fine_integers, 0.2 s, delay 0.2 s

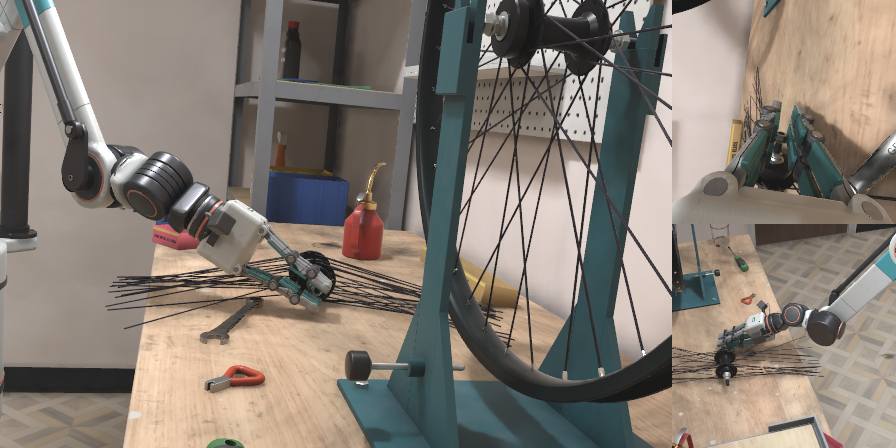R 785 114 38, 79 39 -46, -36 -30 -88, 16. Camera 1303 -673 275, -52 84 -15, 84 54 10
78542,11432,3766,-18785,10270,-7420,1581

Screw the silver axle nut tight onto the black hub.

78899,11843,4136,-24970,12352,-5194,20
